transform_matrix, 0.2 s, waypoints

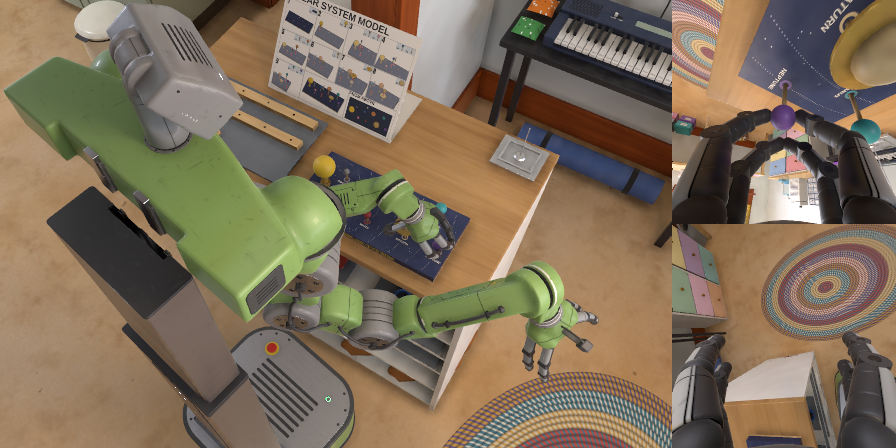R 378 -574 1076, 26 -33 -91, -96 6 -29, 126, tips 18 -74 147, 18 74 147, -18 74 147, -18 -74 147. L 478 -233 946, 35 -40 -85, 72 69 -2, 23, tips 18 18 146, 18 -21 145, -18 -5 145, -18 5 145. Base. Camera -215 -575 2260, 36 37 -85, 67 -74 -3
right matrix: -0.146 -0.955 0.258 0.378 -0.943 0.055 -0.329 -0.574 0.300 -0.291 -0.908 1.076; gripper: 0.126; thumb: 0.018 -0.074 0.147; index: 0.018 0.074 0.147; middle: -0.018 0.074 0.147; ring: -0.018 -0.074 0.147
left matrix: -0.591 0.724 0.354 0.478 0.607 0.689 -0.395 -0.233 -0.531 -0.018 -0.847 0.946; gripper: 0.023; thumb: 0.018 0.018 0.146; index: 0.018 -0.021 0.145; middle: -0.018 -0.005 0.145; ring: -0.018 0.005 0.145
base: 0.000 0.000 0.000

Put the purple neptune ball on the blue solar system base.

right matrix: -0.146 -0.955 0.257 0.378 -0.942 0.055 -0.330 -0.574 0.301 -0.290 -0.908 1.076
left matrix: -0.592 0.724 0.354 0.478 0.607 0.689 -0.395 -0.233 -0.531 -0.019 -0.847 0.940; gripper: 0.008; thumb: 0.018 -0.003 0.136; index: 0.018 0.009 0.131; middle: -0.018 0.023 0.127; ring: -0.018 -0.022 0.127
